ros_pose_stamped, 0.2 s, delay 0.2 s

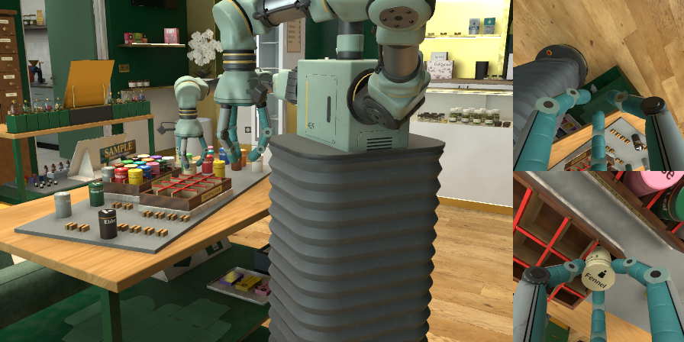R 328 -481 115, 0 0 -100, -57 -82 0, 38, tips 0 -27 146, 23 13 146, -23 13 146. L 398 254 291, 0 0 -100, 85 53 0, 26, tips 0 21 147, 18 -10 147, -18 -11 147. Base. Camera 685 1097 470, -34 -91 -23, -94 35 0
right_pose: {position: {x: 0.3279, y: -0.4813, z: 0.1150}, orientation: {x: 0.954, y: -0.301, z: 0.001, w: 0.001}}
right_gripper: {position: 0.0375}
right_thumb: {thumb_x: 0.0000, thumb_y: -0.0272, thumb_z: 0.1460}
right_index: {index_x: 0.0232, index_y: 0.0134, index_z: 0.1458}
right_middle: {middle_x: -0.0229, middle_y: 0.0131, middle_z: 0.1457}
left_pose: {position: {x: 0.3984, y: 0.2538, z: 0.2907}, orientation: {x: -0.483, y: -0.876, z: 0.001, w: 0.002}}
left_gripper: {position: 0.0258}
left_thumb: {thumb_x: 0.0000, thumb_y: 0.0211, thumb_z: 0.1466}
left_index: {index_x: 0.0181, index_y: -0.0101, index_z: 0.1470}
left_middle: {middle_x: -0.0180, middle_y: -0.0105, middle_z: 0.1465}
base: {forward: 0.0000, left: 0.0000, turn_left: 0.000}

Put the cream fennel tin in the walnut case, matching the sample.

right_pose: {position: {x: 0.3278, y: -0.4822, z: 0.1064}, orientation: {x: 0.954, y: -0.301, z: 0.002, w: 0.001}}
right_gripper: {position: 0.0227}
right_thumb: {thumb_x: 0.0000, thumb_y: -0.0128, thumb_z: 0.1406}
right_index: {index_x: 0.0057, index_y: 0.0033, index_z: 0.1376}
right_middle: {middle_x: -0.0064, middle_y: 0.0034, middle_z: 0.1377}
left_pose: {position: {x: 0.3983, y: 0.2540, z: 0.2907}, orientation: {x: -0.483, y: -0.876, z: 0.002, w: 0.001}}
left_gripper: {position: 0.0257}
left_thumb: {thumb_x: 0.0000, thumb_y: 0.0208, thumb_z: 0.1473}
left_middle: {middle_x: -0.0181, middle_y: -0.0106, middle_z: 0.1465}
base: {forward: 0.0000, left: 0.0001, turn_left: 0.000}
